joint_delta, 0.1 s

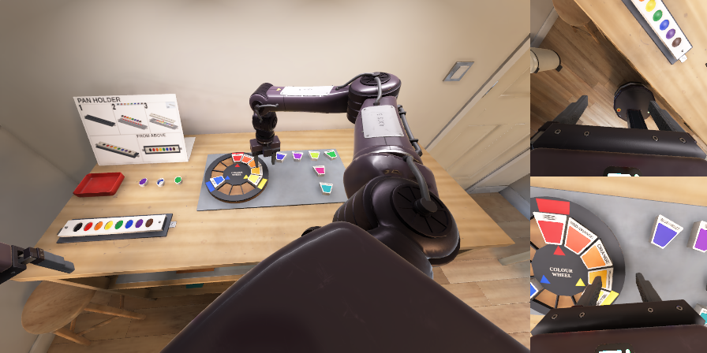R joints 99 64 -113 85 -75 5 -40, 492 -422 77, 0 0 -100, -49 -87 0, 61. L joints 136 45 -131 112 -73 27 149, 455 236 227, 0 0 -100, 0 -100 0, 110. Torso joints 767. Base. Head -44 50. Camera 112 -54 623, 46 -45 -77, -69 -72 0

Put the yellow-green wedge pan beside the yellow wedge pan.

R517555478470500506260500 B500500500 E500500
